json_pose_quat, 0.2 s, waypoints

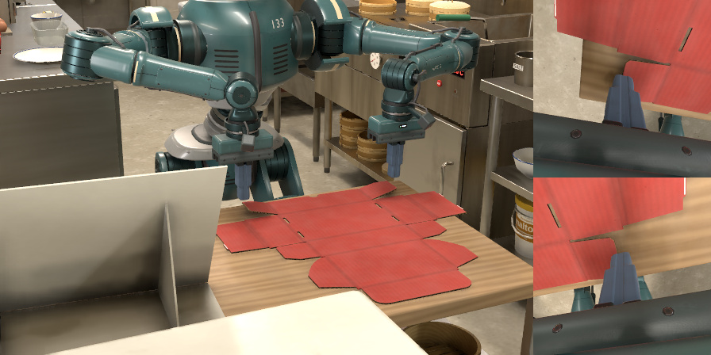R 430 -135 50, 0 0 -100, 1 -100 0, 0. L 431 202 51, -1 0 -100, 1 -100 0, 0. Base. Camera 1891 -652 680, -87 34 -36, 36 93 0
{"right": {"position": [0.430, -0.135, 0.050], "rotation": [0.001, -1.000, -0.005, 0.001], "gripper": 0.000}, "left": {"position": [0.431, 0.202, 0.051], "rotation": [0.001, 1.000, 0.004, -0.004], "gripper": 0.000}, "base": [0.000, 0.000, 0.000]}

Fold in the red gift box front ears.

{"right": {"position": [0.430, -0.148, 0.027], "rotation": [0.003, -1.000, -0.005, 0.001]}, "left": {"position": [0.430, 0.216, 0.028], "rotation": [0.003, 1.000, 0.004, -0.003]}}
